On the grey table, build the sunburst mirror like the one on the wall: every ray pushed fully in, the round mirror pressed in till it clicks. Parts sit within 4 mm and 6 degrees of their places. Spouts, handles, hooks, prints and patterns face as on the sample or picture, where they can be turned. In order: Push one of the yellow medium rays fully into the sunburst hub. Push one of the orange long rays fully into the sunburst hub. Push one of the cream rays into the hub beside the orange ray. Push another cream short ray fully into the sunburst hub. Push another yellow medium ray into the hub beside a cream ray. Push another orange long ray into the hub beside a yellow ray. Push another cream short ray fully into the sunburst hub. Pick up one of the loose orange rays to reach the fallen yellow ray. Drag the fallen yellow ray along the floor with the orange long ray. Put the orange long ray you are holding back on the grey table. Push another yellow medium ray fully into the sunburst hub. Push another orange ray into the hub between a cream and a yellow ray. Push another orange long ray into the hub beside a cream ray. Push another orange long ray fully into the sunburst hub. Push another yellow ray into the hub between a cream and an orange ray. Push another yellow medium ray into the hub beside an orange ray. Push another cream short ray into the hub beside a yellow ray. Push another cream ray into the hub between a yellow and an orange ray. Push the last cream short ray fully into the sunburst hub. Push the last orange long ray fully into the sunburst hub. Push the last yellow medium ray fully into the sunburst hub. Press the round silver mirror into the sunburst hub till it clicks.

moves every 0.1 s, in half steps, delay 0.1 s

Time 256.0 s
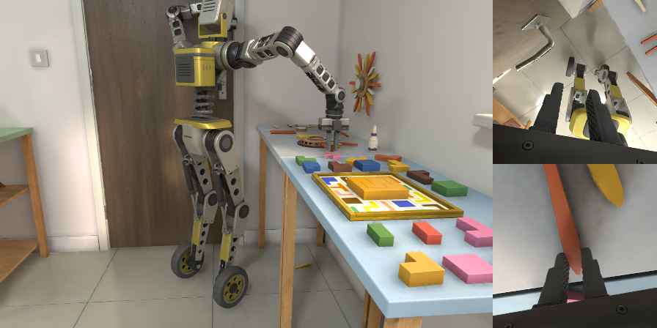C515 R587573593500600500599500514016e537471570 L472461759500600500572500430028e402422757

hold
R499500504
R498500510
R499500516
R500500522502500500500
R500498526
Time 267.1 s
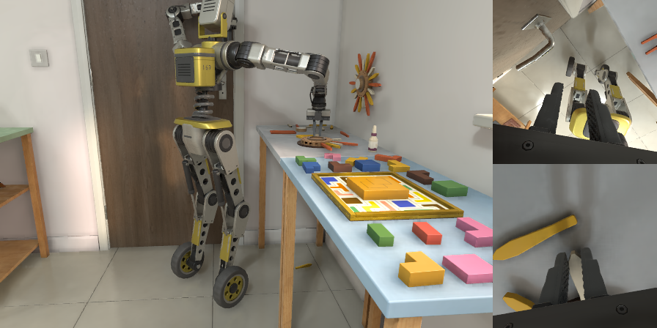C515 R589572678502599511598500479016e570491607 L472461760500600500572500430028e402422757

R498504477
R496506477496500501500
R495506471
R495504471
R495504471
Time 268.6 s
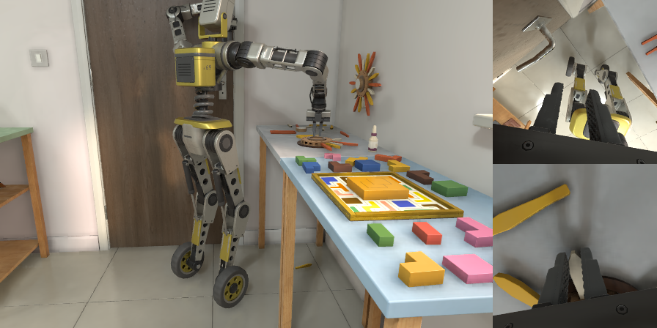C515 R587573670502599514598500479016e567488599 L472461760500600500572500430028e402422757

R496508473491502503500 L495484493505498497500
R499502494498500500510 L491470492509496493500
R498500498498500500508 L487446494516494489500
R501496504 L484424497523492484500
R501490506 L479408503527488482500
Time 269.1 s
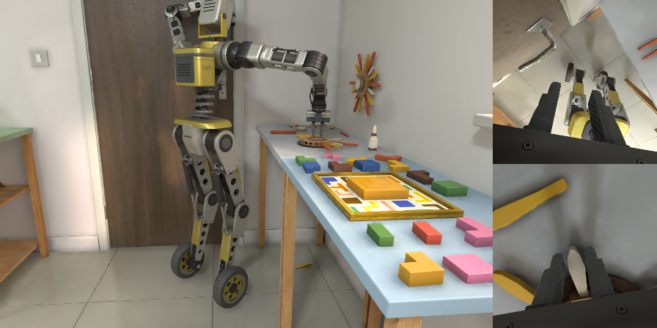C515 R587573668503599514598500479024e567488599 L471454759505600507573501432034e399421754

R499480504 L476398500528488480500
R500468500502504502500 L478402496528490478500
R502460498501510506504 L482414497526490480500
R503466494502518512500 L490438500518492487500
R505476495503526517500 L496462501512496492500
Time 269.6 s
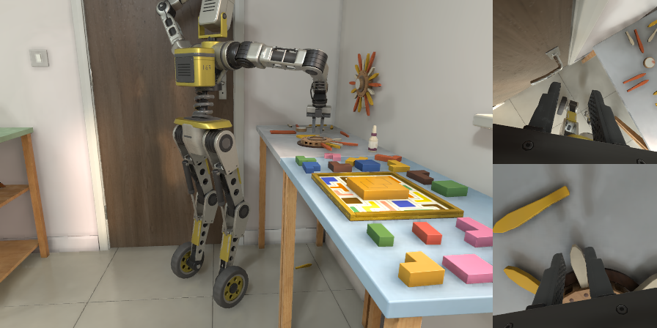C515 R587566669501599513597502476028e566486598 L465429759521592532580502441034e393417743

R508480491501532518500 L498484500
R510476491501534520500 L498496500
R510472489501532520500 L500500500500500500500
R512472490499532520500
R512470490499532520500
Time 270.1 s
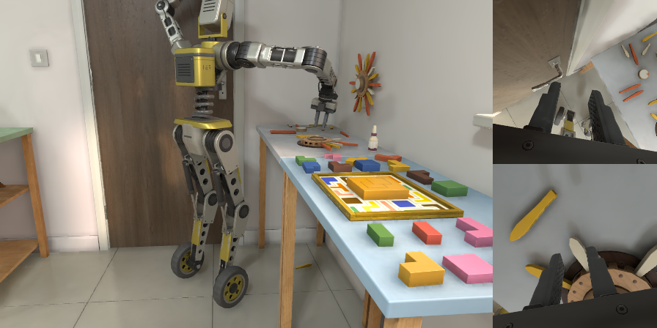C515 R589559667488598517584519450028e565484596 L464424759524590537582502442034e392416741

R512470490496532522500
R510474488496532522500
R510476489496532522500
R508478491494530521500
R505482495493528519500e505496507
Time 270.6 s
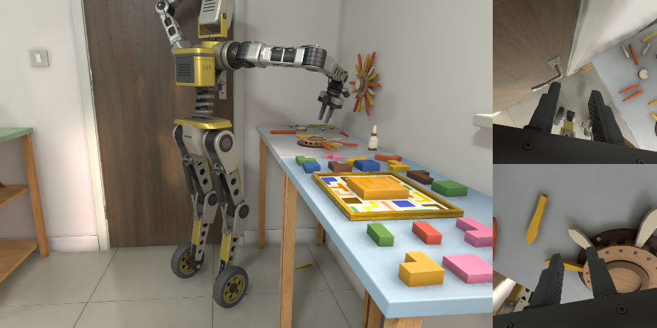C515 R592552664474594520560532427028e565484596 L464424759524590537582502442034e392416741

R503490496496520513500e507492507
R502494498496512510500e501498504
hold
hold
R500500500500500500500
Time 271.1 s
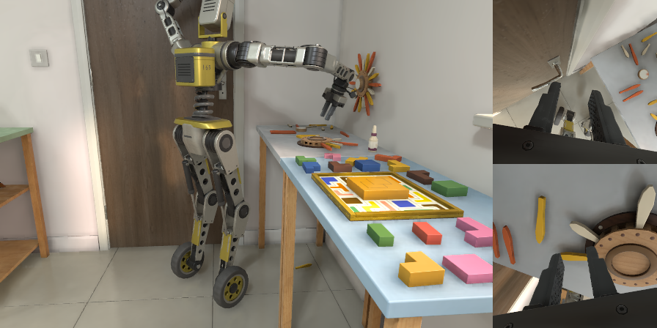C515 R593549663466592522543535417028e566483597 L464424759524590537582502442034e392416741

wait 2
B500500497
B500500490
B500500483
L500500500 B500500476
R500500498 B500500470
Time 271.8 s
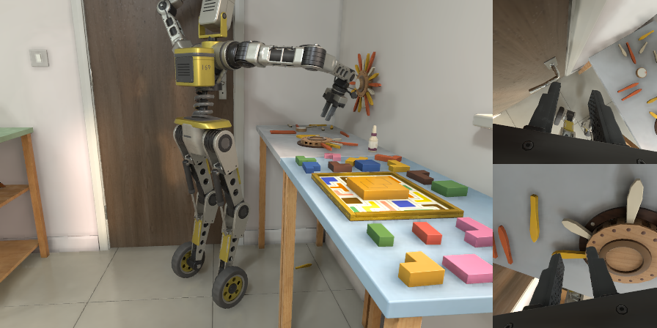C515 R593549658467592523540535415028e564483594 L468424759526590536579502439034e394416743

B500500463
R500500498 L502500500 B500500457
B500500451
R500502498 B500500445
B500500440
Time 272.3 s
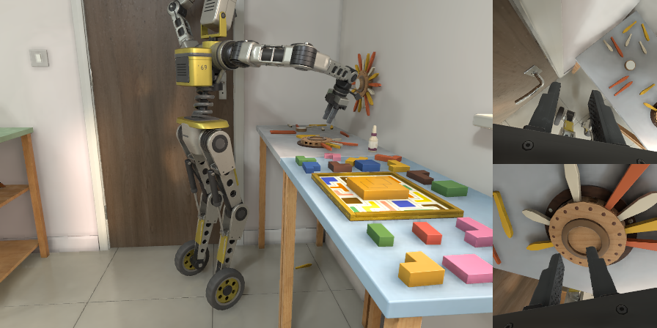C515 R590549636471592528526535410028e553483579 L483424755531590532569502427034e406416751

L500500498 B500500435
B500500431
R500500500500502500500 B500500428
B500500425
R498498500 L500500500 B500500421
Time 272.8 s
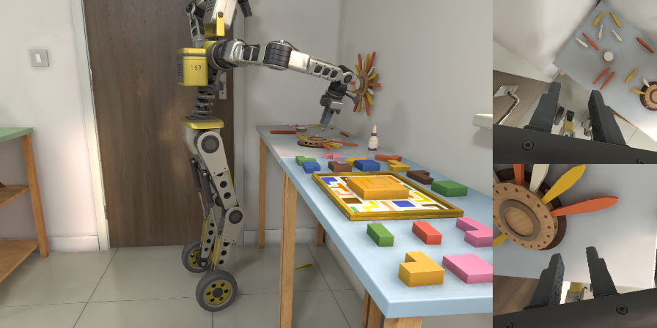C515 R578549602480592534501535406028e528483557 L505424745538590523548502412034e429416760

B500500419
B500500417
B500500416
B500500416
B500500417
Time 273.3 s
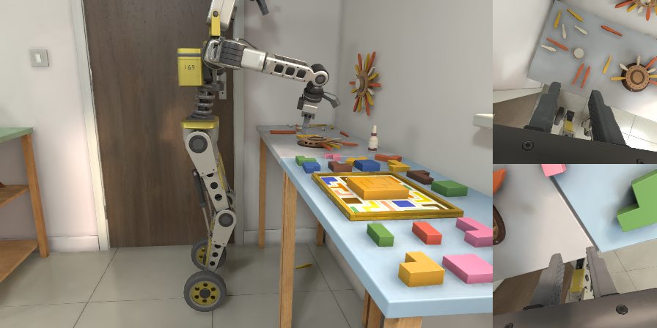C515 R552549567491592539472535411028e491483539 L527424725543590510519502402034e459416763

B500500417
B500500418
B500500420
B500500422
B500500425
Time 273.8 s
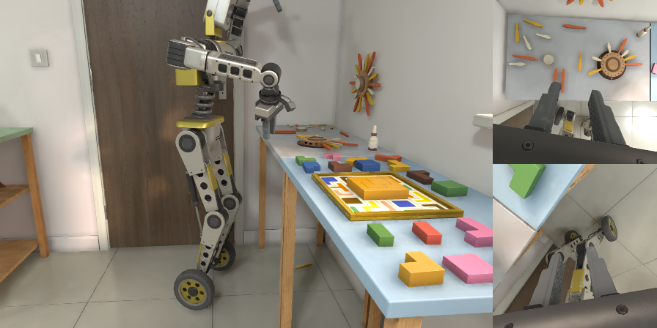C515 R517549541504592540446535423028e450483534 L542424700544590496487502401034e489416757

B500500429
B500500433
B500500438
B500500443
B500500448
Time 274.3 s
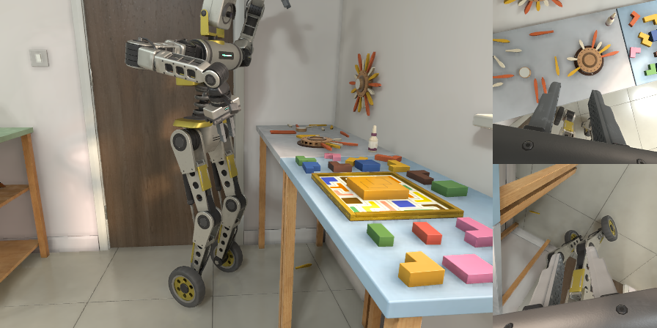C515 R483549529514592538428535440028e416483540 L548424677542590485463502407034e512416744

R502500500 B500500453
L500500502 B500500459
B500500466
B500500472
B500500479
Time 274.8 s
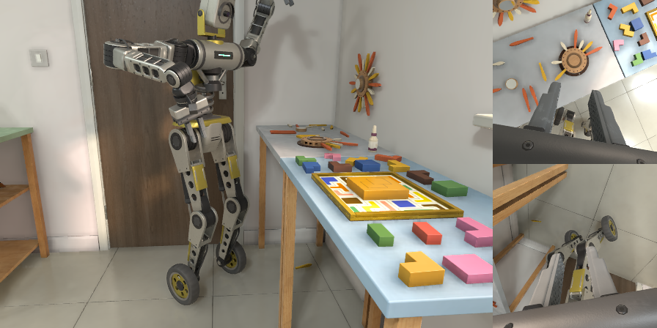C515 R462549527519592535420535452028e395483548 L548424662539590479448502414034e524416733

R502500500500498500500 B500500486
B500500493
hold
hold
L500500502
hold
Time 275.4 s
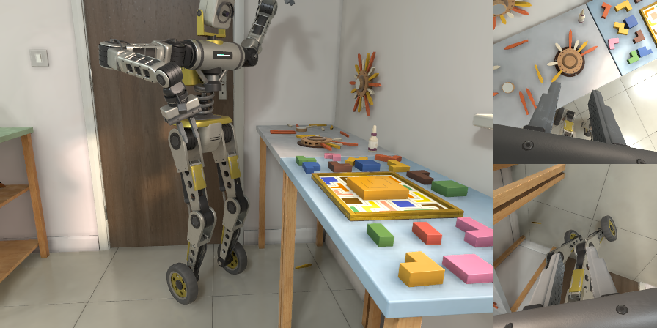C515 R457549526520592534419535454028e390483551 L548424658538590477445502416034e527416730

hold
hold
L502500500
L508502503498494502500
L515506507495486505500
L526510513492478509500
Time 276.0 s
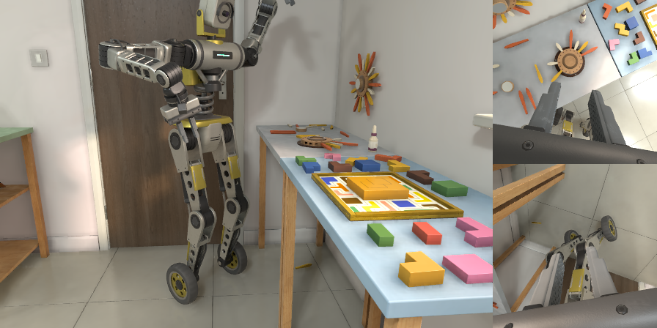C515 R457549526520592534419535454028e390483551 L549424659538590477448501415034e528416730

L537514518488470512500
L547520524485462516500
L554528529485454520500
L561536533482446523500
L568544540481438527500
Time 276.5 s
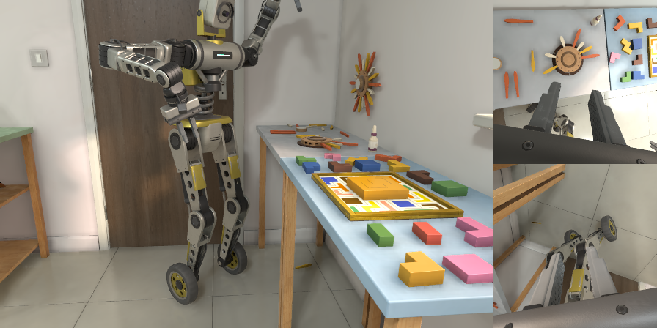C515 R457549526520592534419535454028e390483551 L559429664533592478476486404034e531420734

L572554545481432529500e516528527
L575566549483426532500
L572578553484422534500
L570590556485416538500
L563602557487412540500
